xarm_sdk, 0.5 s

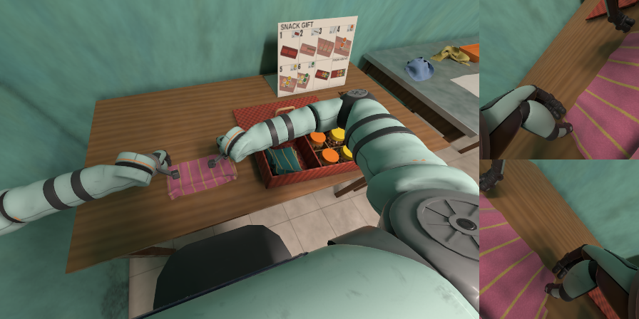R 458 -80 35, 0 0 -100, 99 10 0, 19, tips 13 23 104, 18 55 105, 3 55 105. L 452 123 35, 0 0 -100, -99 10 0, 17, tips 13 -25 104, 18 -55 106, 3 -55 105. Base. Head -17 52. Camera 134 -22 544, 48 -18 -86, -29 -96 4
right.set_servo_cartesian([458.0, -80.2, 35.4, -179.9, 0.2, 95.7])
right.set_gripper_position(202)
right.move_thumb(12.9, 23.3, 104.4)
right.move_index(18.0, 55.1, 105.3)
right.move_middle(3.3, 54.9, 105.2)
left.set_servo_cartesian([452.1, 123.3, 35.3, 179.9, 0.2, -95.9])
left.set_gripper_position(181)
left.move_thumb(13.0, -25.1, 104.5)
left.move_index(17.9, -54.8, 105.5)
left.move_middle(3.1, -55.0, 105.4)
base.move(0.0, 0.0, 0.0)
head.move(-17.2, 51.7)

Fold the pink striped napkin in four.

right.set_servo_cartesian([462.6, -80.3, 11.5, -180.1, 0.1, 95.8])
right.set_gripper_position(198)
right.move_thumb(12.8, 23.7, 103.8)
right.move_index(17.9, 55.1, 105.3)
right.move_middle(3.3, 54.8, 105.3)
left.set_servo_cartesian([455.9, 123.0, 13.4, 180.1, 0.2, -95.9])
left.set_gripper_position(202)
left.move_thumb(13.0, -23.9, 104.7)
left.move_index(17.9, -55.2, 105.6)
left.move_middle(3.1, -55.3, 105.9)
base.move(0.1, 0.0, 0.0)
